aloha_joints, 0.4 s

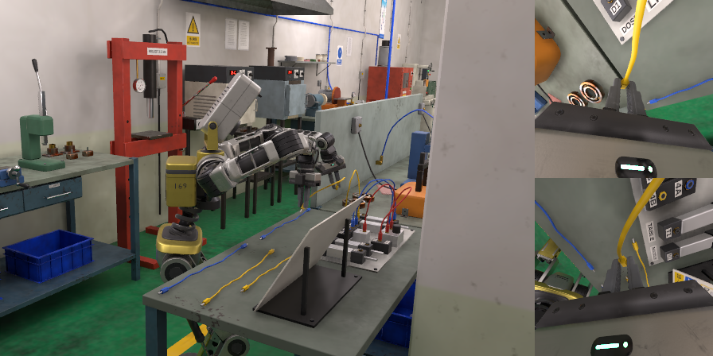R joints 125 28 -113 107 118 -84 22, 384 -109 146, -4 -12 -99, 74 -67 5, 13. L joints 107 29 -100 78 86 -84 -38, 581 179 149, 31 13 -94, -95 -5 -32, 13. Torso joints 355. Base. Camera 10 -1972 672, 12 97 -22, 99 -12 4
[1.869, 0.514, -1.754, 1.369, 1.504, -1.474, -0.658, 0.12, 2.182, 0.482, -1.978, 1.869, 2.061, -1.468, 0.382, 0.12, 0.355, 0.000, 0.000, 0.000]

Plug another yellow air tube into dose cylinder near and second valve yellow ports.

[1.907, 0.487, -1.669, 1.240, 1.619, -1.440, -0.533, 0.00, 2.231, 0.553, -1.905, 1.808, 2.028, -1.401, 0.352, 0.00, 0.355, 0.000, 0.000, 0.000]
